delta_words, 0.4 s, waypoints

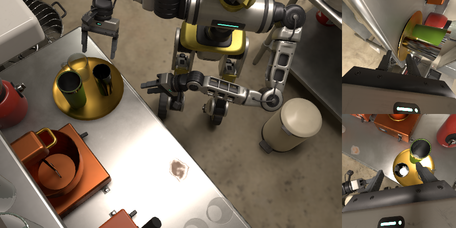R -168 997 609, -12 82 -56, -98 0 21, 87. L 0 1205 577, -85 53 8, -53 -85 5, 40. Camera 1277, 7 93 36, 100 -8 0

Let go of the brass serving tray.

done
